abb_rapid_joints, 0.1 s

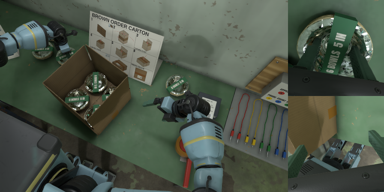R joints 124 74 -123 101 -45 70 12, 398 -333 255, -9 64 -76, -1 -76 -65, 110. L joints 88 25 -104 45 -85 71 -18, 589 307 47, -5 4 -100, -62 -78 0, 52. Torso joints 503. Base. Camera 121 -407 1054, 37 17 -91, 41 -91 0
T_ROB_R: MoveAbsJ [124.1,74.2,-123.1,101.0,-44.6,70.0,11.5], vmax, fine, tool0;
T_ROB_R: g_MoveTo 110.0;
T_ROB_L: MoveAbsJ [88.4,25.4,-104.5,45.2,-85.3,71.0,-18.1], vmax, fine, tool0;
T_ROB_L: g_MoveTo 52.0;
Set_torso [502.7];
Set_base [0.0,0.0,0.0];

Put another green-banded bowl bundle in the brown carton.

T_ROB_L: MoveAbsJ [88.4,25.5,-104.5,45.3,-85.3,71.0,-18.1], vmax, fine, tool0;
T_ROB_L: g_MoveTo 26.0;
Set_base [0.1,-0.1,0.0];
